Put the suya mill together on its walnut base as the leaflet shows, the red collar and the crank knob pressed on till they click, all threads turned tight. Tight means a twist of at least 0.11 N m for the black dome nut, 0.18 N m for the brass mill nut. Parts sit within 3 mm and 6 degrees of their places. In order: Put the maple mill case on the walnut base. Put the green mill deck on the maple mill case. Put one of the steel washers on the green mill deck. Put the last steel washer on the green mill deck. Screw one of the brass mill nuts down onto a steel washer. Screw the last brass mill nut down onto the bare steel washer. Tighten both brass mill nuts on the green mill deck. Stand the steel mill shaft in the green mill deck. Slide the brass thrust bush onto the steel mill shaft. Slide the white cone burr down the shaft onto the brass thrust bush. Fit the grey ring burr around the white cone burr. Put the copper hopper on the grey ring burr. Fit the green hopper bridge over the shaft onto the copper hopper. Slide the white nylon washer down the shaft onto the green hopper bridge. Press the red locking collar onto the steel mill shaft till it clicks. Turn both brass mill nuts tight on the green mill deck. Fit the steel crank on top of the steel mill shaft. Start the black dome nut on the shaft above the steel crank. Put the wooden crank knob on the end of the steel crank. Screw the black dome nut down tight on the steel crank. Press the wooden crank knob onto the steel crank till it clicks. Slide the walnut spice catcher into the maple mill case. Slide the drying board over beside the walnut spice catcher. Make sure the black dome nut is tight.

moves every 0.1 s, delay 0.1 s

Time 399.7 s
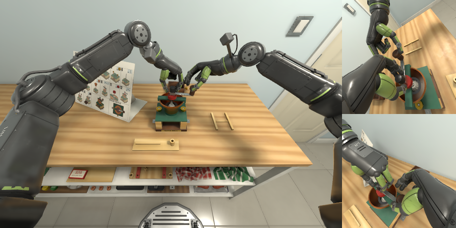C546 R520570356440577477465500594037t515521624i524573625m506573626r490541566l478539559e609553290 L501572353499600500407499464027t517473624i524432625m506431625r491460562l479461556e422548306 E500546

L502498499500452499500i500500499r500500502l500500502e497480496
L502498499500451500500t499495500i500506500m500505500r500500503l500500502
L502498499500449500500i500505500m500505500r500500502
L501498499501456500500i500504500m500505500
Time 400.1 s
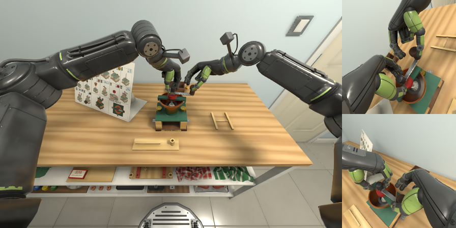C546 R520569356440576477465501594037t515521624i524573625m506573626r490541566l478539559e609553290 L501572353500600499455499411025t515473624i524433625m506433625r490460566l478461559e419540304 E500546

L500499499501474500500m500502500
L499499499500499500500t501492498i500505499m500504498r500500499l501500499
L498499499499527500500t502479493i499511497m499510496r500500497l501500498e484508497
L497500498499545500500t502477491i498511496m499511495l501500497
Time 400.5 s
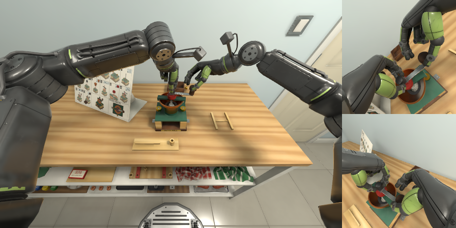C546 R520569356440576477465500594037t515521624i524573625m506573626r490541566l478539559e608553290 L501572353500600499476499403017t515469624i524438625m506436625r490460565l479461559e424536305 E500546

L497499498500549499500m500512495r500500497
L498499499500549499500t502476490i498513496m500514494r500500497l501500498
L498499499500549499500t502472488i498515495m500516493r500500497l500500498
L499499499499549499500t502469485i497517494m499518492r500500497l500500498
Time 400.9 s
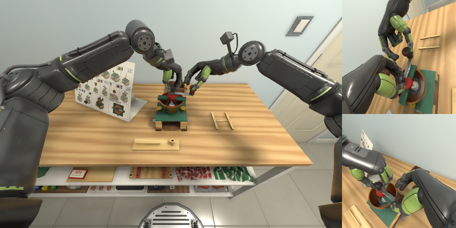C546 R520569356440576477465500594037t515521624i524573625m506573626r490541566l478539559e609553290 L501572353499600499418499443014t516466623i524438625m506436625r490460562l479461556e418543304 E500546

L498499499500550500500t502470486i497515494m499516492r500500497l500500498
L498499499500549499500t501478491i498511496m500512495
L499499499500534499500t500493498i500504499m501504499r500500501l500500501
Lt500501500i501499500m501499500
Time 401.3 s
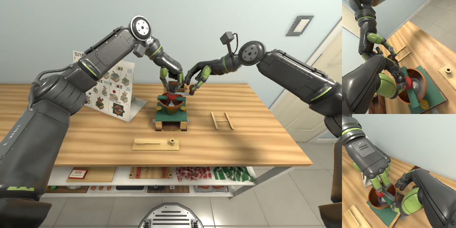C546 R520569356440576477465501594037t515521624i524573625m506573626r490541566l478539559e609553290 L501572353500600499401500511014t516466623i523438625m505437625r490460559l479461553e428549308 E500546

L499499498501484501500t500503500i501497500m501497500e486497497
L498499498501460501500t500505500i500495500m501495500
L498499498501452500500t499507501i500494500m501494500r500500502l500500502
L500499499501452500500r500499504l500500503e478486491
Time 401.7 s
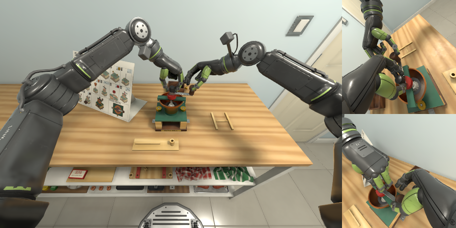C546 R520569356440576477465500594037t515521624i524573625m506573626r490541566l478539559e609553290 L501572353499600500402499478023t516471623i524434625m506432625r490460561l479461555e424548307 E500546

L501499499500452500500m500499500l500500504
L502498499500452499500m500501500r500500502l500500502
L502498499500451499500r500500502l501500501e511488502
L501499499500448500500l501500501
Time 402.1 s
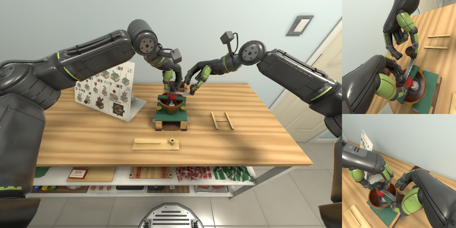C546 R520569356440576477465500594037t515521624i524573625m506573626r490541566l478539559e609553290 L501572353500600499441499419030t515476624i524431625m506430625r491460564l478461559e418540304 E500546

L501498499501454500500
L501498499501475500500
hold
hold
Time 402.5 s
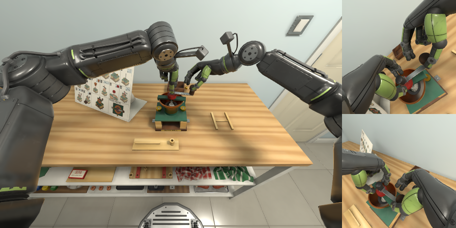C546 R520569356440576477465500594037t515521624i524573625m506573626r490541566l478539559e608553290 L502572354500600500489500401030t515476624i524431625m506430625r491460566l479461560e426536306 E500546

hold
hold
Lt500496500i500503500m500503500
L501499499500502500500t500495500i500504500m500505500
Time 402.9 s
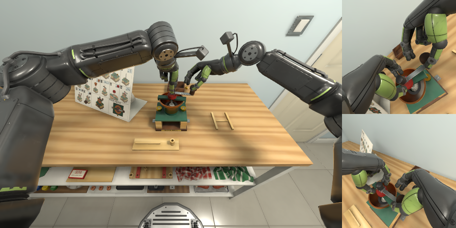C546 R520569356440576477465500594037t515521624i524573625m506573626r490541566l478539559e609553290 L502572353500600500488500401030t515476624i524431625m506430625r491459566l479461560e426536306 E500546

L500499499500503500500t500495500i500504500
L499499499500506500500t500496500i500504500m500505500
L498500498499523500500t500497500i500504500
L498500498499541499500t500490497i499504499m500505498l500500499
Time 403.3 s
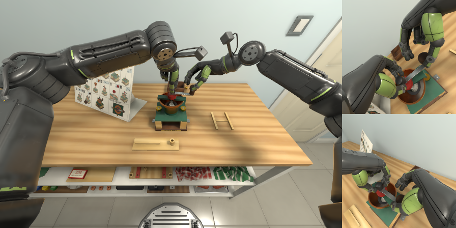C546 R520569356440576477465500594037t515521624i524573625m506573626r490541566l478539559e609553290 L502572353500600499478499402019t515470625i524436625m506436625r491459566l479461560e425536306 E500546

L496500499500549499500t502476491i498509497m499510495r499500497l500500497
L497499499500550499500t503468486i498513495m499515493
L498499499500549500500t502471487i498514495m499516493r500500497l501500497
L499499499500549500500t502471486i498515494m500518492r500500497
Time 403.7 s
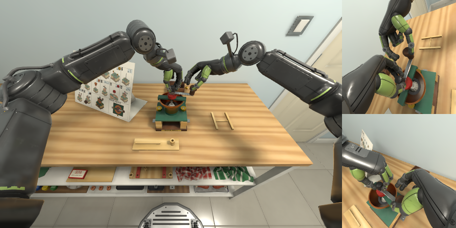C546 R520569356440576477465500594037t515521624i524573625m506573626r490541566l478539559e609553290 L502572353499600499419499441013t517465623i524438625m505436625r490460563l479461557e419545305 E500546

L498499499500550499500t501473488i497514495m500517492l501499498
L498499499500550499500t500479491i498511496m500514494r500500498l500500498
L499499498501537499500t500491497i499504499m500506498r500499500l500501500
L500499498501518500500t500501500i500499500m500499500r500500501l500501501
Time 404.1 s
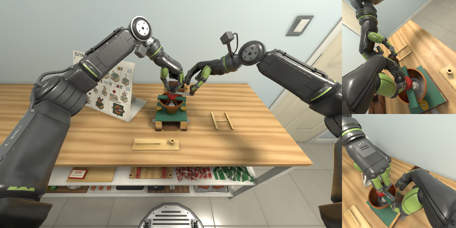C546 R520569356440576477465500594037t515521624i524573625m506573626r490541566l478539559e609553290 L501572354500600499400500509013t517465623i524439624m505436625r490460560l479460554e428550308 E500546

L499499498500490501500t500502500i500497500m500497500e492497498
L499499498500463501500t500504500i500495500m500495500r500500501
L498499499501451500500t499506500i500493500m500494500r500500502l500500502
L499499499501451500500t498507501i500495501m501496500
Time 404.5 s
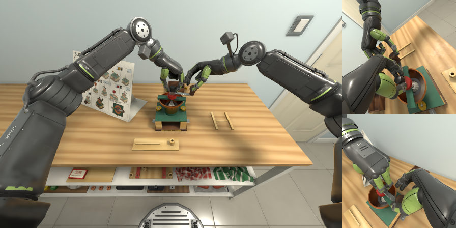C546 R520569356440576477465500594037t515521624i524573625m506573626r490541566l478539559e609553290 L501572353498600499402498481021t518469623i524435624m505432625r490460562l479461556e426549307 E500546

L501498499501452500500m501499500r500500502e486481493
L502498499500452499500m501501500r500500502l500500502
L502498499500451499500t499495500i500505500m500505500r500500503l500500502
L502499498500449500500
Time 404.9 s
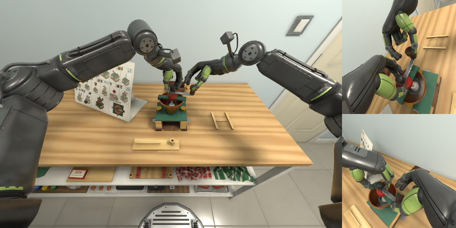C546 R520569356440576477465500594037t515521624i524573625m506573626r490541566l478539559e609553290 L501572353500600499439499421030t516475624i524431625m506430625r490460565l478461558e418542304 E500546

L501498499501456500500i500505500m500505500
L500498499501473500500t500497500i500504500m500505500
L499499499500498500500t501492498i499504499m500504499r500500499
L498500498499528500500t502478492i498510496m500510495r500500497l501499498
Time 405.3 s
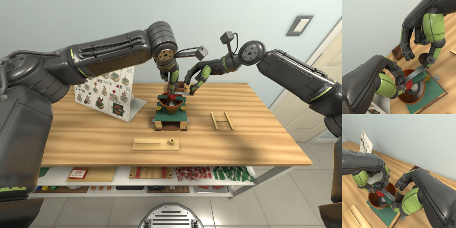C546 R520569356440576477465500594037t515521624i524573625m506573626r490541566l478539559e609553290 L502572353500600500486500401019t515470624i524437625m506436626r490460566l478461559e425536305 E500546

L497500498499546500500t504466484i497516494m499515492e476516496
L497499499500549499500t503469486i498514495r500500497l501499497
L498499499500548499500t503468485i497516494m499517492r500500497
L498499499499548500500t502470486r500500497l500500498
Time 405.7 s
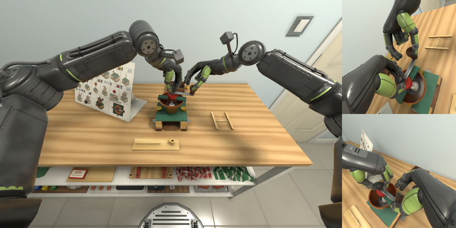C546 R520569356440577477465500594037t515521624i524573625m506573626r490541566l478539559e609553290 L502572353500600499429499429013t517466623i524439625m505436625r490460563l479460556e419541304 E500546

L498499499499549500500t501473488i497514495m501516493r500500497l500500498
L499499499500551499500t500476490i498513495m501514494r500500497l500500498
L499499499500549499500t500482494i499510497m501510496
L499499498500534499500t500494498i499503499m499504499r500500501l500500501
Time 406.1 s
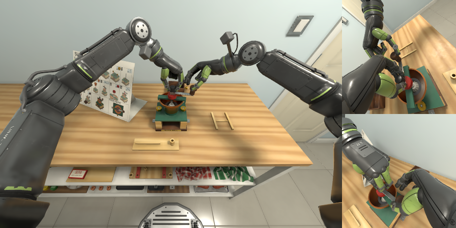C546 R520569356440576477465501594037t515521624i524573625m506573626r490541566l478539559e609553290 L501572354499600499400499496013t517466623i524438625m505436625r490460559l479460554e425549307 E500546

Lt500501500i499499500m499499500
L499499499501484501500t500502500i499497500m499497500e485498496
L499499499501460501500t500504500i500495500m500495500
L499499498501451500500t499507500i500493500m501493500r500500502l500500502
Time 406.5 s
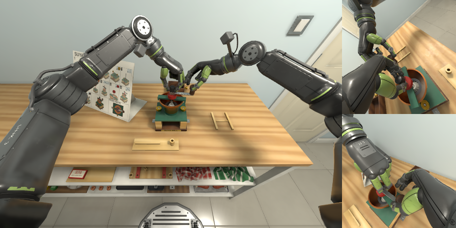C547 R520569356440576477465500594037t515521624i524573625m506573626r490541566l478539559e609553290 L501572354499600499400499497019t517469624i523436625m504434625r491460560l479460555e429548308 E500546

L499499498501451500500m502495500r500499503
L501499499500452500500i500498500m502500500r499499503e487482493
L502498499500452499500t499502500r500500502l500500502
L502498499500451500500r500500502
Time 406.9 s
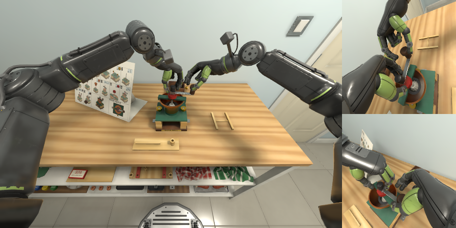C546 R520569356440576477465500594037t515521624i524573625m506573626r490541566l478539559e609553290 L502572353499600499428499431031t516475624i523430625m506429625r490459564l478460557e419543305 E500546

L501498499500448500500
L501498499501455500500r500500502l500500501
L500498499501475500500
Ll501501501
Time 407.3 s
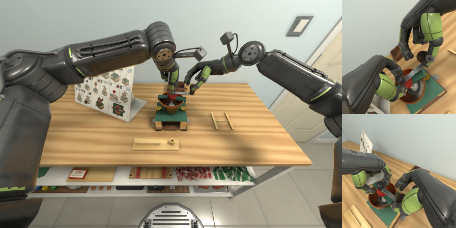C546 R520569356440576477465500594037t515521624i524573625m506573626r490541566l478539559e609553290 L502572353500600500486500401030t516476624i523430625m506430625r490459566l478460559e425535305 E500546

hold
hold
hold
L501499500500501500500t499499500i501502500m500503500
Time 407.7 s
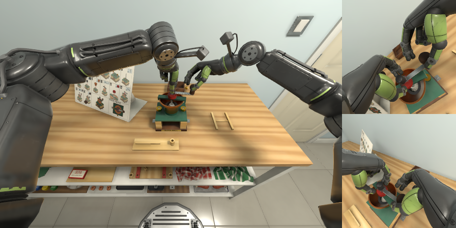C546 R520569356440576477465500594037t515521624i524573625m506573626r490541566l478539559e609553290 L502572353500600500489500401030t516476624i523430625m506430625r490459566l479461559e426534305 E500546

L501500500500502500500t499497500i500503500m500504500e501499500
L500500500500503499500i500504500m500504500e498499499
L498499499500503499500t500497500i500504500m500504500
L497499498500503500500i500504500m500504500
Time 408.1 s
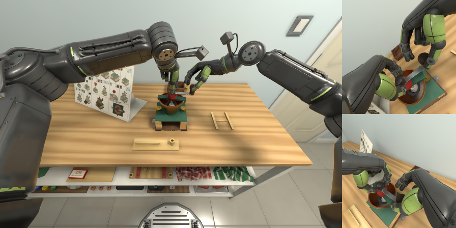C546 R520569356440576477465500594037t515521624i524573625m506573626r490541566l478539559e609553290 L502572354501600499485499401024t515473624i523434625m506434625r490459566l479461559e426534305 E500546

L497499497500506500500t500498500i500504500
L497500497500522500500t500497501
L497500497500540500500m500499500
L497499498500548500500t500499500i500499500m500501500
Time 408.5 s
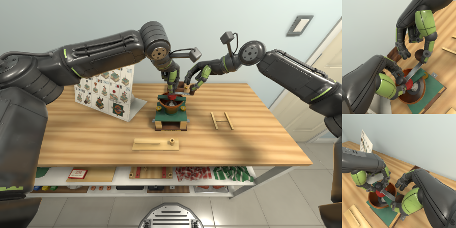C546 R520569356440576477465500594037t515521624i524573625m506573626r490541566l478539559e609553290 L502572353500600499462499408019t515471624i524438625m506437625r490459566l479461559e422536304 E500546

L497499499500549500500t501488496i499506498m500507497r500500498l500500499
L498499499500549499500t502475491i498513496m499513495r500500497l500500497
L498499499500549499500t503472488i498517494m499513494
L498499499500549500500r500500497l501500497
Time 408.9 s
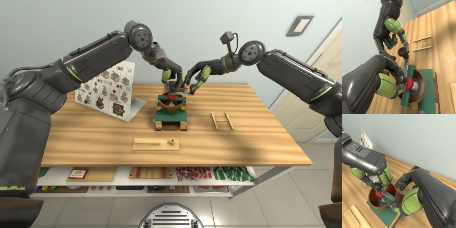C546 R520569356440576477465500594037t515521624i524573625m506573626r490541566l478539559e609553290 L501572353500600499410499457014t516467624i524436625m506440624r490459564l479461557e419545305 E500546

L498499499500549500500t502478492i497515495m500510496
L499499498500537500500t501491497i498507498m500504498r500500499l500499500e530498506
L499499498501518500500t500501500i499499500m500499500r500500502l499500501
L499499498501490500500t500503500i500497500m500497500
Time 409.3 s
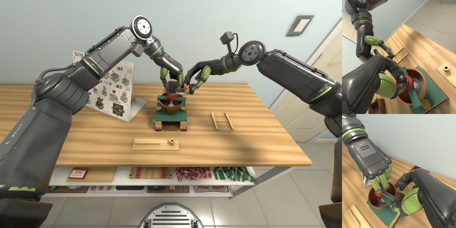C547 R520569356440576477465500594037t515521624i524573625m506573626r490541566l478539559e609553290 L501572353499600499401499516015t516468624i524436626m506440624r491460562l479460556e430548308 E500546

L498499499500463500500t500504500i500495500m500495500
L498499499500452500500t500506500i500495499m500492500r500500501l501500502
L500498498501451500500i500497500r500500501e476485491
L501498498501451500500m500496501r500500502
